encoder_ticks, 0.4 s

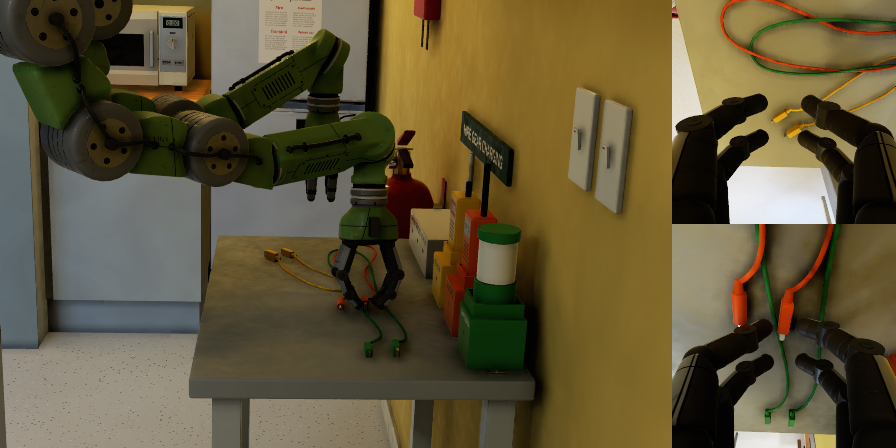R joints -35 24 44 26 129 123 166, 532 73 25, 1 -18 -98, 100 9 -1, 19, tips 18 -17 147, 18 18 147, -18 18 147, -18 -18 147. L joints 25 -9 75 53 105 165 170, 470 377 130, 0 0 -100, 0 -100 0, 28, tips 18 22 146, 18 -22 146, -18 -22 146, -18 21 146. Torso joints 737. Base. Camera 353 -1449 552, 8 96 -26, 100 -7 3
1649,2326,2545,2339,3511,3445,3940,19,18,-17,147,18,18,147,-18,18,147,-18,-18,147,2328,1943,2902,2646,3238,3927,3981,28,18,22,146,18,-22,146,-18,-22,146,-18,21,146,737,0,0,2048

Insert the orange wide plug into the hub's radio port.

1648,2330,2532,2341,3517,3433,3943,0,18,-9,147,18,8,147,-18,8,147,-18,-8,147,2329,1944,2900,2645,3239,3926,3981,28,18,22,147,18,-22,146,-18,-22,146,-18,22,146,737,0,0,2048
